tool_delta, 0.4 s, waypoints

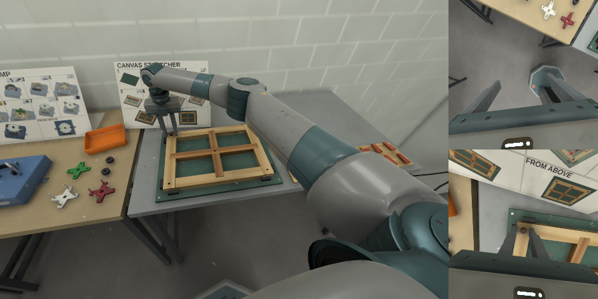R -236 524 605, 0 100 0, 98 0 17, 33. L -511 261 -4, 1 100 0, 75 0 66, 128. Base. Head -25 46. Camera 562, 0 72 69, 100 0 0

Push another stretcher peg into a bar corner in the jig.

R490522474500500500500 L500500500 B500500500
